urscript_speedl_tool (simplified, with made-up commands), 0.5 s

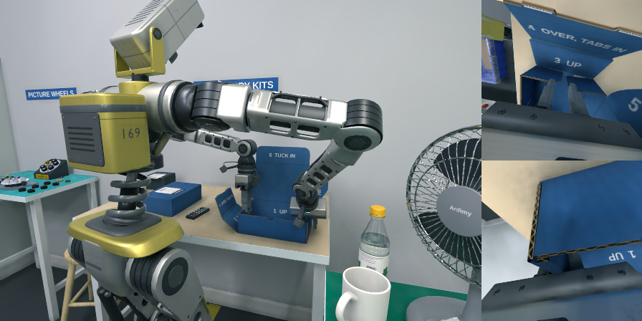R 235 389 853, 23 82 52, -94 4 35, 21. L 17 340 908, -1 100 -7, 35 7 93, 27. Base. Camera 415, 0 19 98, 100 1 0

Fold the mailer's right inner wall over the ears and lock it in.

right: speedl(in_tool([-0.002, 0.000, 0.002, -0.01, 0.00, 0.01]), a=5)
right: rq_move(241)
left: speedl(in_tool([0.006, -0.004, -0.057, 0.01, 0.00, 0.00]), a=5)
left: rq_move(185)
set_base([0.000, 0.000, 0.000])
